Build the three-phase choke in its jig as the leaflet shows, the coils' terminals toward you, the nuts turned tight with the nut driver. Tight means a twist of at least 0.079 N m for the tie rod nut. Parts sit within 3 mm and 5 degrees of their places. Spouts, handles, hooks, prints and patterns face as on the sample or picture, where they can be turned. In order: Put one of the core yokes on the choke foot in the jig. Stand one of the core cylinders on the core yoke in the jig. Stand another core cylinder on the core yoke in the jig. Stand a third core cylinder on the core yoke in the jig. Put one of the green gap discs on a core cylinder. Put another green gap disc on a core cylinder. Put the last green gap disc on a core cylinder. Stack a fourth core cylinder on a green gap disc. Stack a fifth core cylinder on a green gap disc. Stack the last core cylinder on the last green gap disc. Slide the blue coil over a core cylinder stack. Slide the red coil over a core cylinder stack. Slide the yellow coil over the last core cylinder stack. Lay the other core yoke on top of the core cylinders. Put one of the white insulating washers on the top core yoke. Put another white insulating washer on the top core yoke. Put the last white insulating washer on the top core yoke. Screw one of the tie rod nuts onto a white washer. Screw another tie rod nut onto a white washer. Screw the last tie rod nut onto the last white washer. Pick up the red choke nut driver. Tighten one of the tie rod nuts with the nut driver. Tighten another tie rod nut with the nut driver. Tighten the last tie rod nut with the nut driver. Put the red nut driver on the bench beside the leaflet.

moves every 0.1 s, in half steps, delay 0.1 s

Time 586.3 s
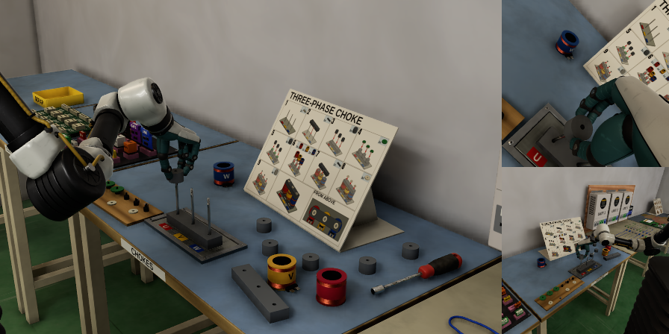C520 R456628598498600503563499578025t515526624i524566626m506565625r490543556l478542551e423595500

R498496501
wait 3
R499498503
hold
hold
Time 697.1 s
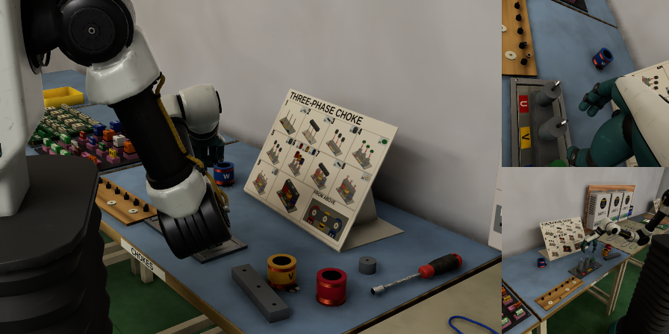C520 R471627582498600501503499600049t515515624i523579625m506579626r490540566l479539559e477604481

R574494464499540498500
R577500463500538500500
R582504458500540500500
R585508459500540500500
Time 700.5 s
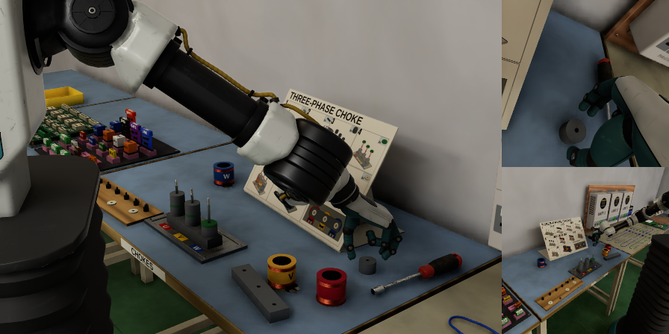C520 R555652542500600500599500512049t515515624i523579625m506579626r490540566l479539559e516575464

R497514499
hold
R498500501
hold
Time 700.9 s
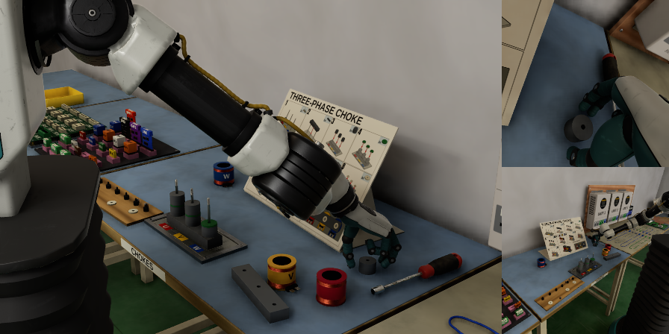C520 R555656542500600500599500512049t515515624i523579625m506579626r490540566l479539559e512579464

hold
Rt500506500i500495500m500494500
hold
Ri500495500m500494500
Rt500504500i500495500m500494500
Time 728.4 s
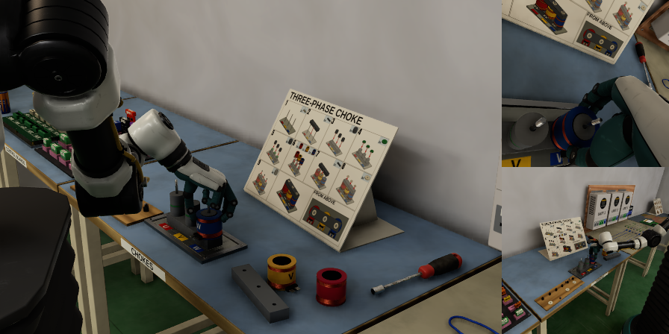C520 R475643571500600500599500510047t515516624i524578626m506577625r490543556l478542551e443591487

R499498498t500512498i499493499m500494499
Rt500499500i500499500m500499500
Rt500498500i500502500m500502500
Rt500497500i500505500m500504500
Rt500494500i500507500m500508500r500499502l500499501
Rt500495500i500505500m500506500r500500504l501498505
Rt500498500r500499505l500499503
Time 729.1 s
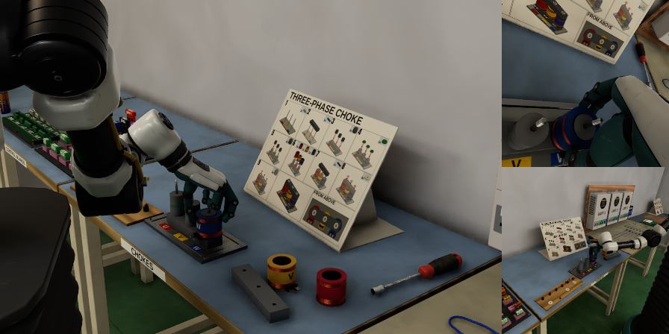C520 R475643571500600500599500511059t515510624i524584626m506583626r490543557l478541552e443591488

Rr500497505l501498505
Rr500498504l501499504
Rr500498503l501499504
Rr500500502
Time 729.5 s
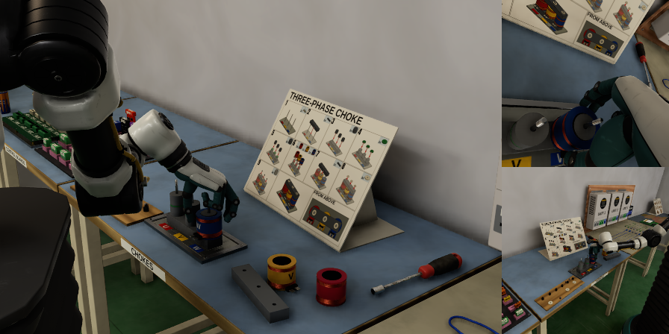C520 R475643571500600500599500511061t515509624i524585626m507585626r490540563l479539557e443591488

Rm500499500r500500502
Rl500500501
R498486496t500496500i500504500m500504500
R498472496
R499450498t500496500
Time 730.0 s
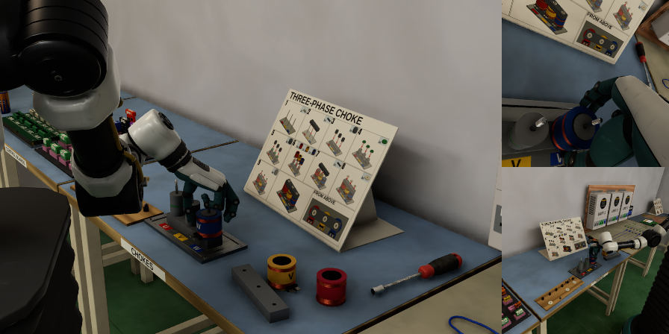C520 R475642571500600500599500510065t515507624i524587626m507587626r490540566l478539560e443591487

R499430498
R515428484500504500500
R543448459500510500500
R566472437498514501500
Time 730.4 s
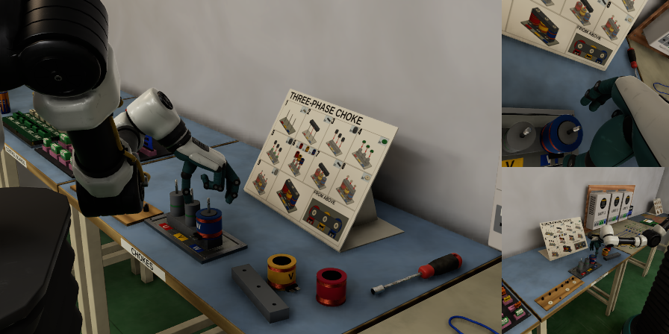C520 R477631570500600500600500510069t515504624i524589626m507589626r490540566l478539560e444591487

R577488428498516501500
R581496426500514500500
R579502427500514500500
R579506427499514498500
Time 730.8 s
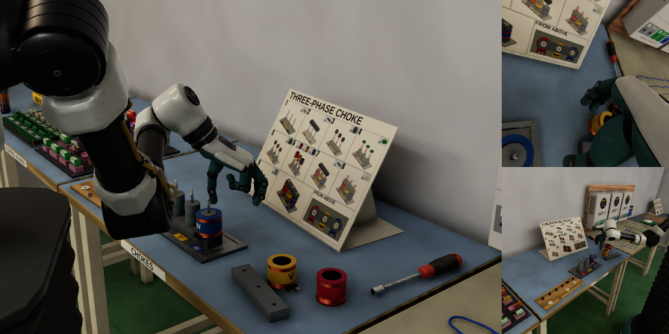C520 R492628556499600500600501499069t515504624i524589626m507589626r490540566l478539560e457597478

R577510428499512498500
R577512428500512500500
R575514428500512500500
R577518428500512500500
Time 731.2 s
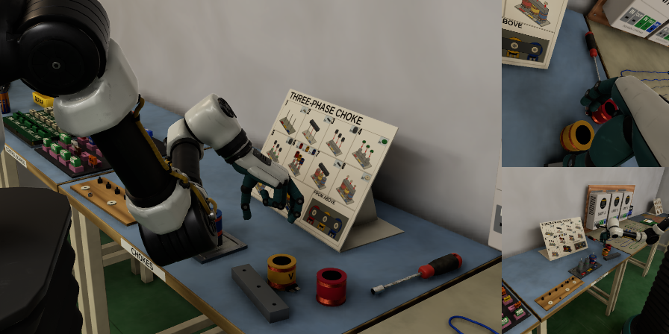C520 R509630541500600500600500490069t515504624i524589626m507589626r490540566l478539560e473599465

R576522430500512500500
R574526431499514498500
R568528438499514498500
R556526448500512500500
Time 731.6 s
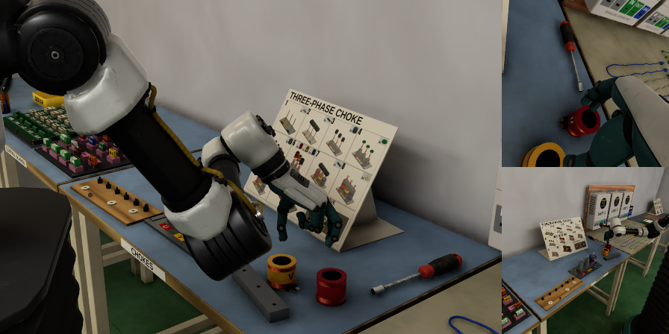C520 R525636527500600500598500481069t515504624i524589626m507589626r490540566l478539560e491595451

R538520463500510500500
R521512479
R507504492
hold
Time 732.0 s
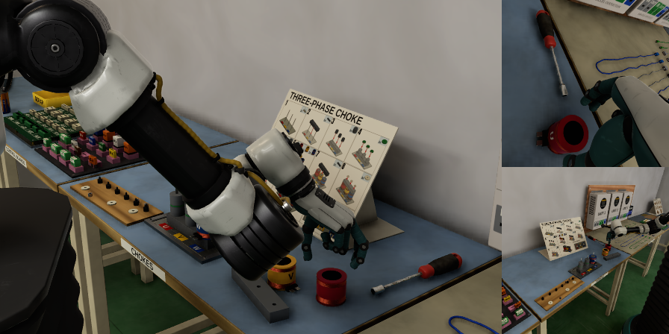C520 R534641518500600500597500474069t515504624i524589626m507589626r490540566l478539560e498590444

hold
hold
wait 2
R496498502
R497498503
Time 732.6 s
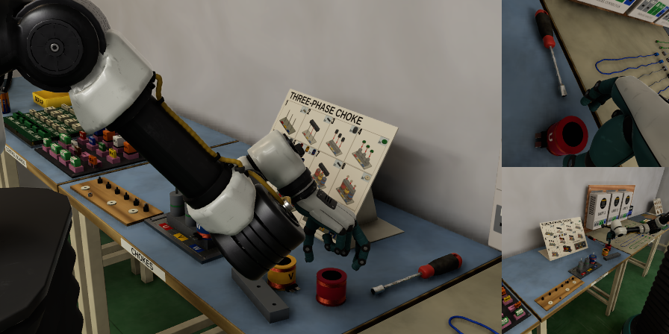C520 R535641518500600500597500474069t515504624i524589626m507589626r490540566l478539560e499590444

hold
hold
hold
R497510493
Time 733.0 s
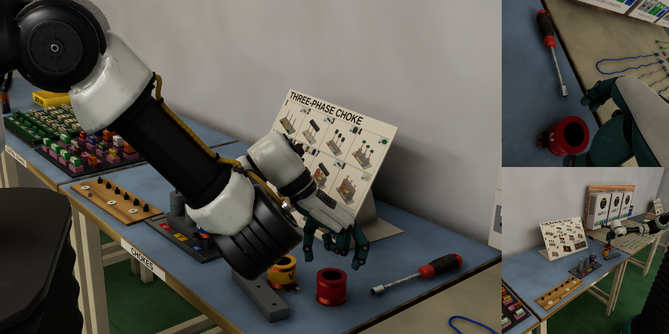C520 R535641519500600500597500474069t515504624i524589626m507589626r490540566l478539560e498590444

R495526489
R494534492
R496534495
R497526499
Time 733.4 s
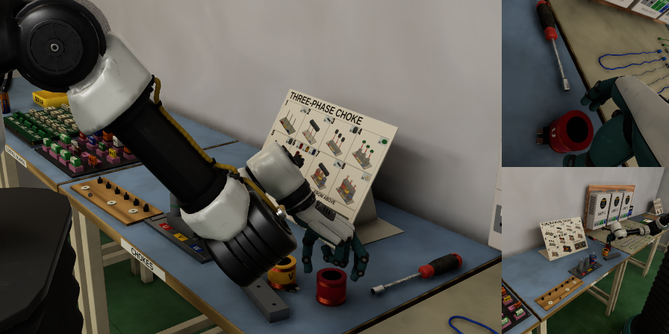C520 R534647517500600500597500474069t515504624i524589626m507589626r490540566l478539560e496592443

R498518501
R498506501
hold
hold
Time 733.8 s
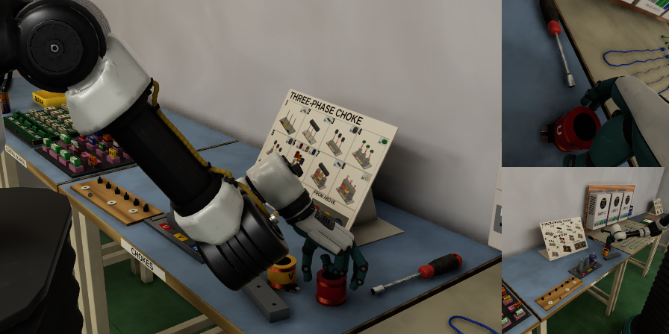C520 R534651517500600500597500474069t515504624i524589626m507589626r490540566l478539560e494594444

hold
Rt500505500i500496500m500495500
hold
Rt500505500i500496500m500495500
Rt500504500i500496500m500495500
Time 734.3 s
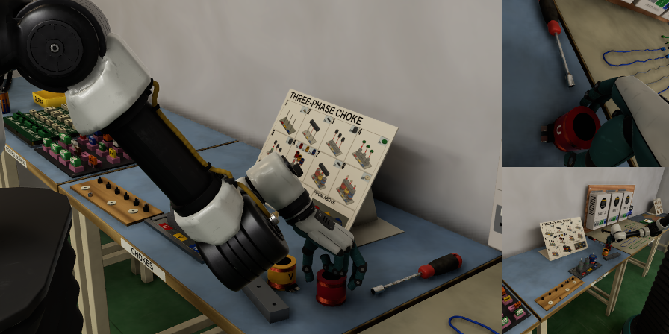C520 R534651517500600500597500474061t515509624i524585626m507584626r490540566l478539560e494594444

Rt500504500i500495500m500495500
Rt500504500i500495500m500494500
Rt500504500i500495500m500494500
Rt500504500i500495500m500499500
Rt499500500i500499500m500498499
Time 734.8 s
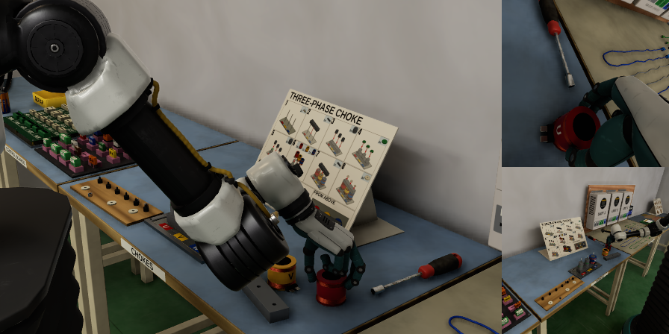C520 R534651517500600500597500474050t515513625i524579626m506578626r490540566l478539560e494594444

Rt500509499i499496499m500494498r500500499l501500499
Rt501518497i499492498m500490497r500500497l501500497
Rt502524496i499489498m499488497
Rt502522496r500500497l501500497
Rt502523496i499487499m500487497r500500497l501500497
hold
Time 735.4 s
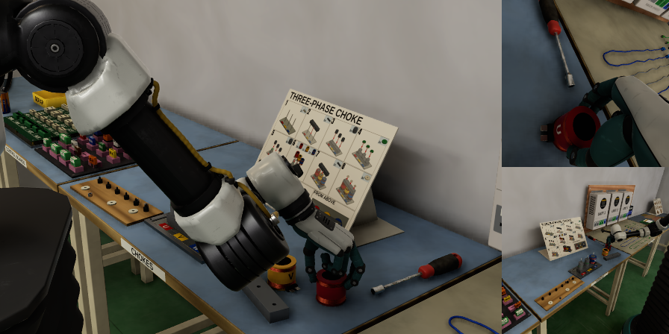C520 R534651517500600500597500474047t515515624i524578625m506577625r490540562l479539556e494594444

Rr500500497l500500498
hold
Rt502524495r500501497l500501498
hold
R498488501
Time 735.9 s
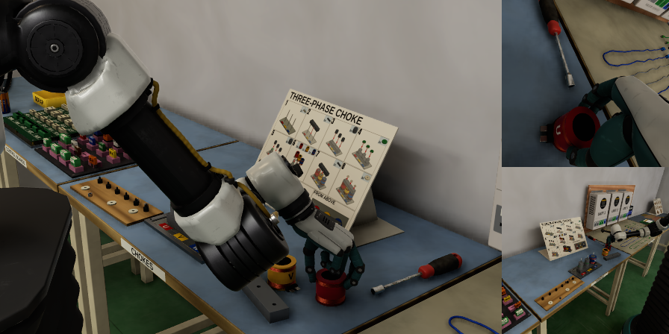C520 R534651517500600500597500474047t515515624i524577626m507577625r490540558l479540553e494594444

R498474501r500501499l500501499
R497454503500498500500
R494438505500494500500
R485430516500486500500r499501499l500501499
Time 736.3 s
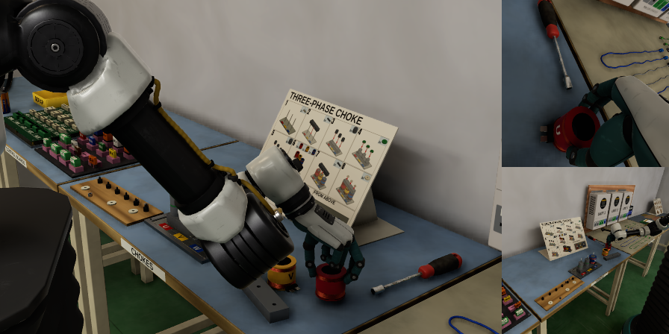C520 R534645517500600500597500475047t515515624i524577626m507577625r490541557l478541552e498591443

R474432529500474500500
R464438541500464500500
R457444546500462500500
R453450552500462500500
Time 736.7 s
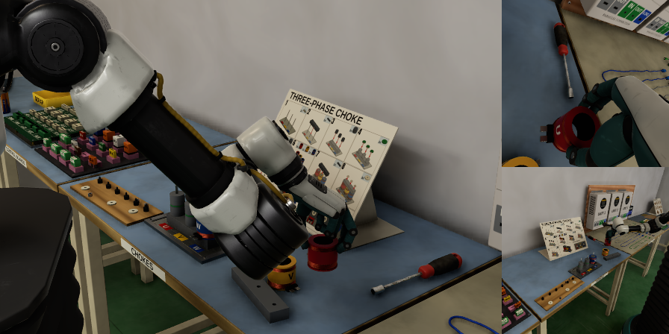C520 R529634523500600500600500492047t515515624i524577626m507577625r490542556l478542551e500589443

R451452555500462500500
R448456559500462500500
R446460560500462500500
R443462563500462500500
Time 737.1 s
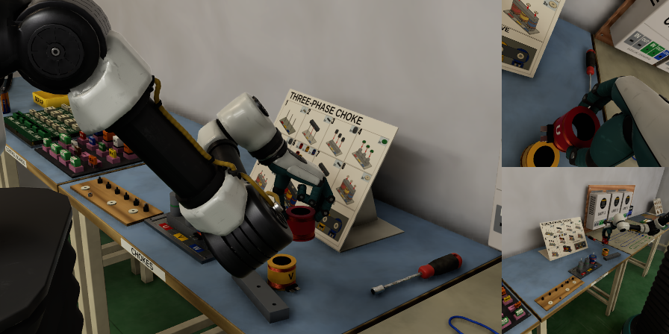C520 R520624534500600500598500519047t515515624i524577626m507577625r490542556l478542551e494593450

R441464564500462500500
R439470565503462501500
R440474567503462501500
R438476568500462500500
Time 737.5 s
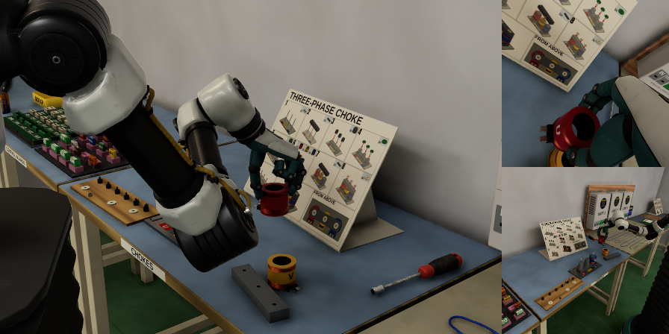C520 R506618549500600500587500548047t515515624i524577626m507577625r490542556l478542551e480597463

R438478568500462500500
R437480568500462500500
R438484568502462499500
R438486568503462501500
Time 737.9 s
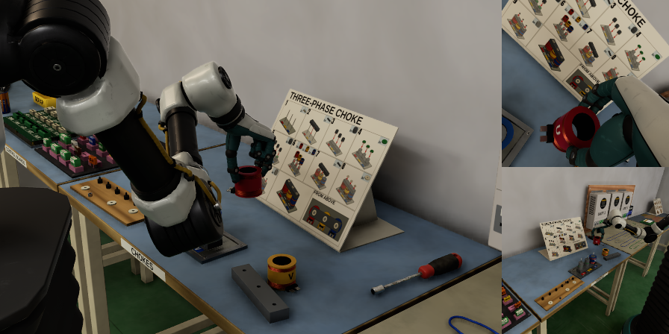C520 R494614564500600499571501570047t515515624i524577626m507577625r490542556l478542551e468596474

R439490565503462501500
R439490565503462501500
R440494562500462500500
R444496561500462500500
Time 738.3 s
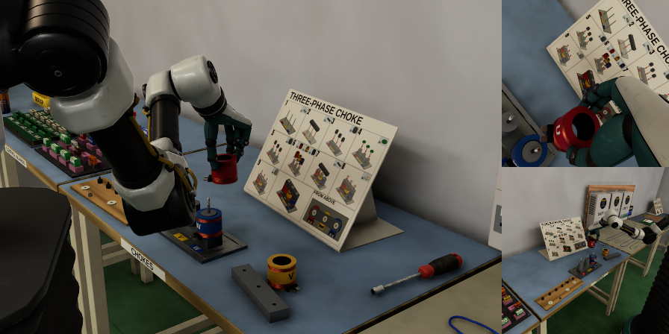C520 R481613578500600500549500587047t515515624i524577626m507577625r490542556l478542551e460592484

R445498558501462502500
R448502554503462501500
R450504554503462501500
R454506549502464499500
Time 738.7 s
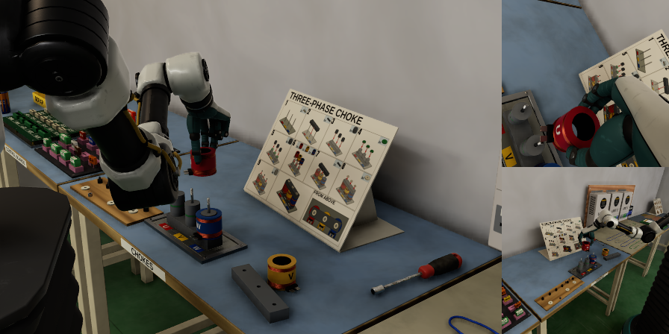C520 R471614590500600499526501597047t515515624i524577626m507577625r490542556l478542551e455588490

R455506547502462499500
R461508540500464500500
R468508532501470502500
R480504518503480501500
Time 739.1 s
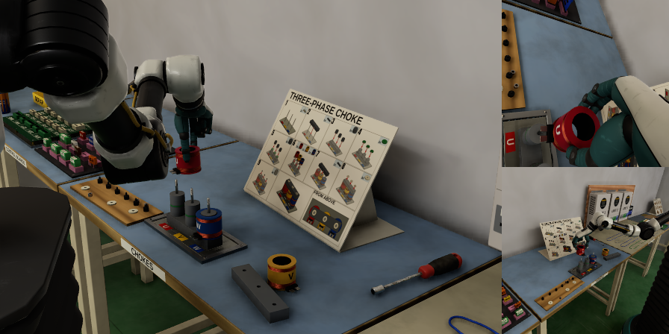C520 R463617600500600499499501600047t515515624i524577626m507577625r490542556l478542551e452580498

R489500505503490501500
hold
hold
hold
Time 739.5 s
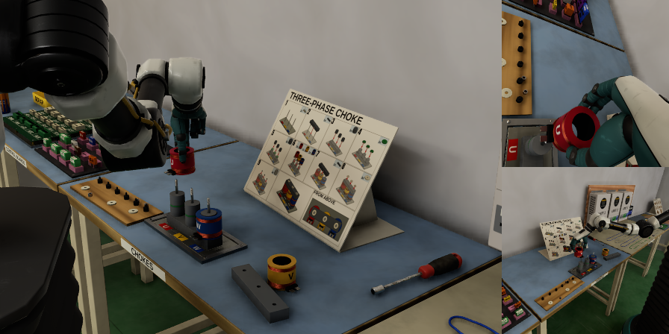C520 R460619603499600500490500599047t515515624i524577626m507577625r490542556l478542551e451577500

hold
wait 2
R498492496
hold
hold
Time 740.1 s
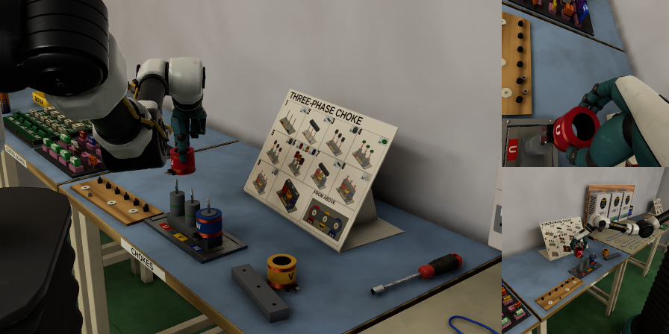C520 R460619603499600500490500599047t515515624i524577626m507577625r490542556l478542551e451577500

R498494496
R498496495
R491500484500498500500
R482506475501496502500
R481514473
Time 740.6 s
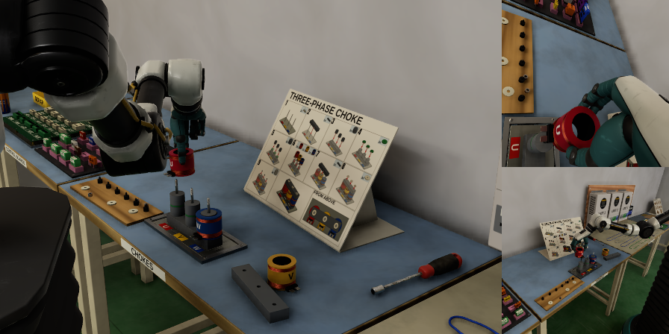C520 R459620601499600500489500599047t515515624i524577626m507577625r490542556l478542551e451579499

R486522478501498502500
R492528486
R496530495
R499528498
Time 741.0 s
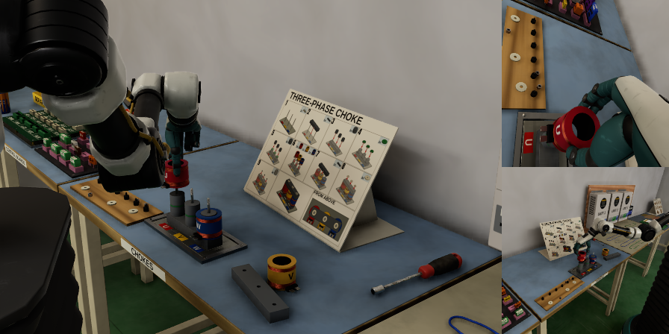C520 R457627598498600501488499599047t515515624i524577626m507577625r490542556l478542551e451584495

R499520498
R498510496
R497504497
R497502499
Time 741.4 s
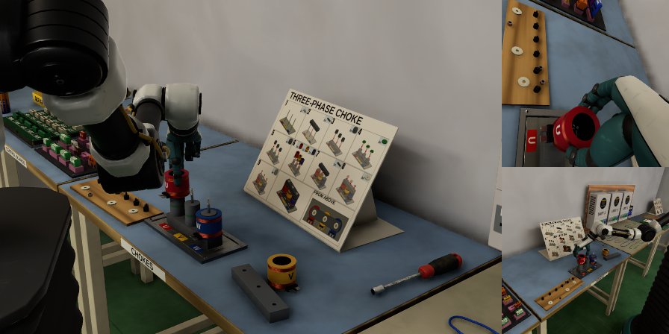C520 R457631598498600500488499599047t515515624i524577626m507577625r490542556l478542551e451584495

R499502498
hold
hold
R498494496
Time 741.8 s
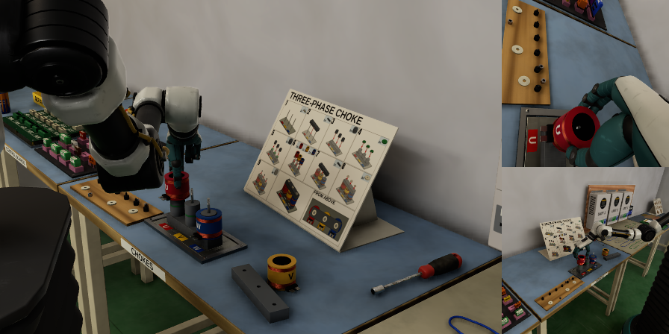C520 R457632598498600501488499599047t515515624i524577626m507577625r490542556l478542551e450584495

hold
Rt501524495i498488497m500489497r500501500
R497502499
R497510499
R498516496
R498520496
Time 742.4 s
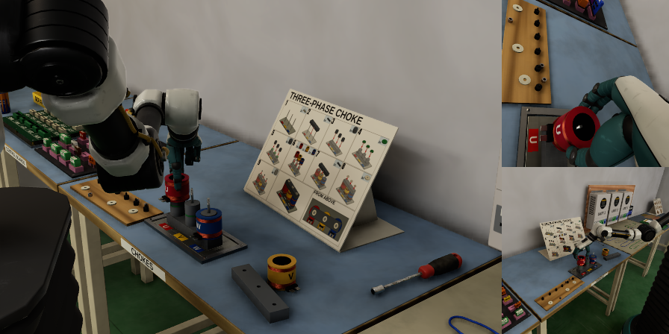C520 R457634598498600501488499599047t515515624i524577625m507577625r490543556l478542551e450584495

R498522496
R498520496
R498518496
R497518497
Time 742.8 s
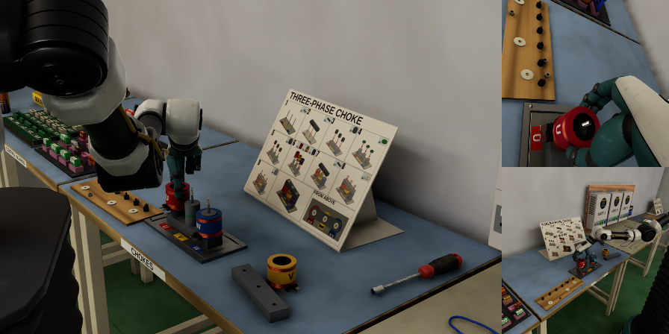C520 R457639598498600500488499599047t515515624i524577625m507577625r490543556l478542551e450584495

R497514499
R499508498
hold
R498496496
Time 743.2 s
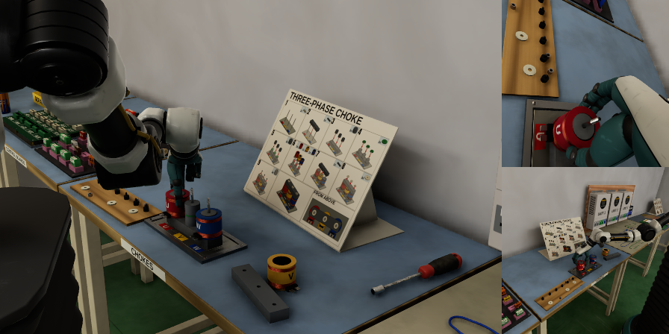C520 R457643598498600501488499599047t515515624i524577625m507577625r490543556l478542551e450583496

hold
hold
hold
R498498496t500518497i499491499m500491499
Rt500506500i500497500m500497500
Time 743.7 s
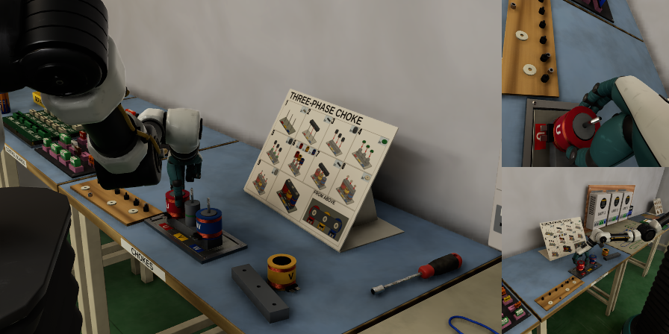C520 R457643598498600501488499599047t515515624i524577625m507577625r490543556l478542551e450583496

Rt500499500i500501500m500501500
Rt500497500i500503500m500503500
Rt500495500i500505500m500505500
Rt500494500i500507500m500507500r500500503l500498504
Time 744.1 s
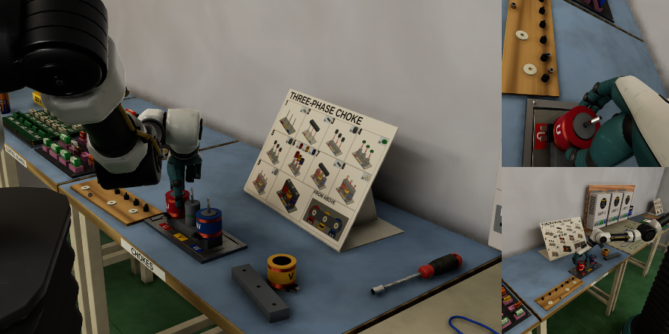C520 R457643598498600501488499599052t515513624i524580625m507580626r490543556l478542551e450583496

Rt500496500i500504500m500505499r500499504l500499503
Rt500499500i500501500r500498507l501498505
Rr500499504l500500503
Rr500501503l500500503
